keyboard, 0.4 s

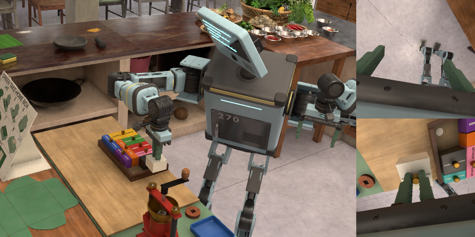R 6 927 1389, 0 100 0, -52 0 86, 13. L 560 772 1336, -1 100 -1, -94 0 33, 110. Base. Camera 1875, 5 48 88, 100 -9 0

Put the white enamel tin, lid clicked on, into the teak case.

R> a64 f9 w47 q3 x13
